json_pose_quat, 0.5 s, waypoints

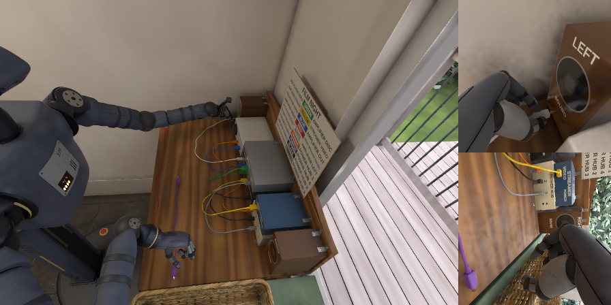R 456 -207 96, 30 -55 -78, 89 46 2, 16, tips 15 25 124, 15 69 125, 6 44 74, -10 40 66, -21 39 59. L 706 570 47, 63 0 -78, -1 -100 0, 1, tips 17 -34 124, 16 -56 125, 7 -45 63, -10 -43 56, -22 -42 51. Base. Camera 501 -439 870, 14 66 -74, 99 -12 9
{"right": {"position": [0.456, -0.207, 0.096], "rotation": [0.289, 0.493, 0.804, -0.165], "gripper": 0.016, "thumb": [0.015, 0.025, 0.124], "index": [0.015, 0.069, 0.125], "middle": [0.006, 0.044, 0.074], "ring": [-0.010, 0.040, 0.066], "little": [-0.021, 0.039, 0.059]}, "left": {"position": [0.706, 0.570, 0.047], "rotation": [0.001, 0.942, -0.003, 0.335], "gripper": 0.001, "thumb": [0.017, -0.034, 0.124], "index": [0.016, -0.056, 0.125], "middle": [0.007, -0.045, 0.063], "ring": [-0.010, -0.043, 0.056], "little": [-0.022, -0.042, 0.051]}, "base": [0.000, 0.000, 0.000]}

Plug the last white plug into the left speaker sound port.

{"right": {"thumb": [0.015, 0.025, 0.125], "index": [0.015, 0.068, 0.125]}, "left": {"position": [0.711, 0.571, 0.046], "gripper": 0.000, "thumb": [0.018, -0.046, 0.121], "index": [0.018, -0.044, 0.121], "middle": [0.006, -0.045, 0.062], "little": [-0.022, -0.042, 0.050]}}
